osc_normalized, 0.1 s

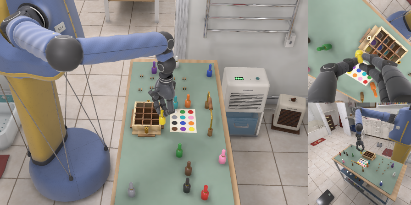R 746 -233 154, -3 0 -100, -77 64 3, 4, tips 0 -15 175, 15 15 178, -15 9 175. Base. Camera 1113 -1448 1309, -24 71 -66, 95 32 0

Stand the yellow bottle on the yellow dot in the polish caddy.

[-0.058, 0.033, -0.027, 0.000, 0.000, 0.000, 1.00, 0.000, 0.000, 0.000, 0.000, 0.000, 0.000, 0.000, 0.000, 0.000, 0.000, 0.000, 0.000]
